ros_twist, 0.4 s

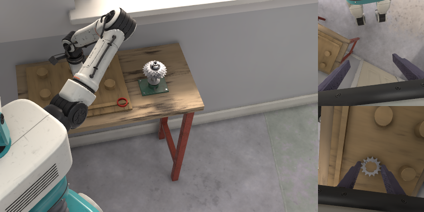R 313 -513 46, 0 0 -100, 85 -53 0, 60. L 371 -37 394, 0 0 -100, 0 100 0, 128. Camera -546 210 1403, 32 -51 -80, -79 -61 7

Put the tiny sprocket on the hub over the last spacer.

right_twist: {linear: {x: 0.000, y: 0.000, z: 0.017}, angular: {x: 0.00, y: 0.00, z: 0.00}}
right_gripper: {position: 0.046}
left_twist: {linear: {x: 0.000, y: 0.000, z: 0.000}, angular: {x: 0.00, y: 0.00, z: 0.00}}
left_gripper: {position: 0.128}
